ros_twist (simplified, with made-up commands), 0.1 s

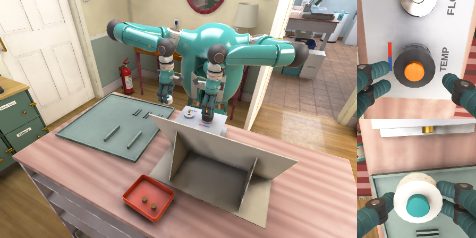R 410 -163 986, 0 -1 -100, 98 -18 0, 42, tips 0 -29 144, 12 29 146, -12 30 146. L 469 46 997, 0 0 -100, -98 18 0, 57, tips 0 38 145, 12 -37 146, -12 -37 146. Base. Camera 1174 78 1460, -78 -19 -60, -24 97 1

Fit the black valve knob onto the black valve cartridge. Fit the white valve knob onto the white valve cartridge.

right_twist: {linear: {x: 0.084, y: 0.198, z: 0.052}, angular: {x: 0.00, y: 0.00, z: 0.00}}
right_gripper: {position: 0.027}
right_thumb: {thumb_x: 0.000, thumb_y: 0.000, thumb_z: 0.000}
right_index: {index_x: 0.000, index_y: 0.000, index_z: 0.000}
right_middle: {middle_x: 0.000, middle_y: 0.000, middle_z: 0.000}
left_twist: {linear: {x: 0.029, y: 0.194, z: 0.087}, angular: {x: 0.00, y: 0.00, z: 0.00}}
left_gripper: {position: 0.058}
left_thumb: {thumb_x: 0.000, thumb_y: 0.000, thumb_z: 0.000}
left_index: {index_x: 0.000, index_y: 0.000, index_z: 0.000}
left_middle: {middle_x: 0.000, middle_y: 0.000, middle_z: 0.000}
cmd_vel: {linear: {x: 0.000, y: 0.000}, angular: {z: 0.00}}
